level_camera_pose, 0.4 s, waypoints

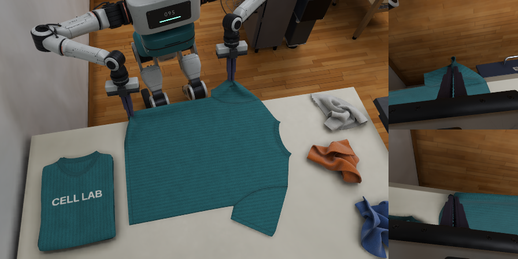R -298 1028 614, 5 94 -32, 99 0 15, 3. L 153 1025 801, 6 94 -33, 99 0 16, 5. Base. Camera 1871, -2 89 46, 100 2 0
R425757403505594468599500515003 L538756450506594467599500516005 B500500500

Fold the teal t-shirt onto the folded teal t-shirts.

R425754401504596471599501516001 L539746445506594467599500516004
